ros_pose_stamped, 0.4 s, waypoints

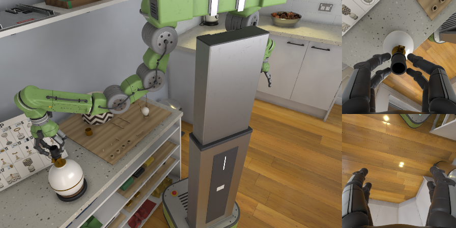R 232 -541 939, 0 0 -100, 71 71 0, 126, tips 18 -74 147, 18 74 147, -18 74 147, -18 -74 147. L 72 700 1035, 0 0 -100, -33 -94 0, 33, tips 19 24 146, 18 -25 147, -18 -24 147, -18 25 146. Base. Camera -762 535 1734, 72 -32 -61, -42 -90 -3
right_pose: {position: {x: 0.2324, y: -0.5414, z: 0.9391}, orientation: {x: -0.383, y: -0.924, z: -0.001, w: 0.001}}
right_gripper: {position: 0.1261}
right_thumb: {thumb_x: 0.0184, thumb_y: -0.0738, thumb_z: 0.1467}
right_index: {index_x: 0.0184, index_y: 0.0737, index_z: 0.1467}
right_middle: {middle_x: -0.0184, middle_y: 0.0737, middle_z: 0.1467}
right_ring: {ring_x: -0.0184, ring_y: -0.0737, ring_z: 0.1467}
left_pose: {position: {x: 0.0723, y: 0.6996, z: 1.0353}, orientation: {x: 0.986, y: -0.168, z: -0.001, w: 0.002}}
left_gripper: {position: 0.0333}
left_thumb: {thumb_x: 0.0187, thumb_y: 0.0244, thumb_z: 0.1464}
left_index: {index_x: 0.0184, index_y: -0.0249, index_z: 0.1469}
left_middle: {middle_x: -0.0184, middle_y: -0.0244, middle_z: 0.1465}
left_ring: {ring_x: -0.0184, ring_y: 0.0248, ring_z: 0.1463}
base: {forward: 0.0000, left: 0.0000, turn_left: 0.000}

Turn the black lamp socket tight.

right_pose: {position: {x: 0.2324, y: -0.5417, z: 0.9390}, orientation: {x: -0.382, y: -0.924, z: -0.001, w: 0.001}}
right_index: {index_x: 0.0184, index_y: 0.0736, index_z: 0.1467}
right_middle: {middle_x: -0.0184, middle_y: 0.0736, middle_z: 0.1467}
right_ring: {ring_x: -0.0184, ring_y: -0.0736, ring_z: 0.1467}
left_pose: {position: {x: 0.0723, y: 0.6996, z: 1.0357}, orientation: {x: 0.970, y: 0.244, z: -0.001, w: 0.001}}
left_gripper: {position: 0.0250}
left_thumb: {thumb_x: 0.0187, thumb_y: 0.0194, thumb_z: 0.1464}
left_index: {index_x: 0.0184, index_y: -0.0189, index_z: 0.1469}
left_middle: {middle_x: -0.0184, middle_y: -0.0194, middle_z: 0.1465}
left_ring: {ring_x: -0.0184, ring_y: 0.0208, ring_z: 0.1463}
base: {forward: 0.0000, left: -0.0001, turn_left: 0.000}
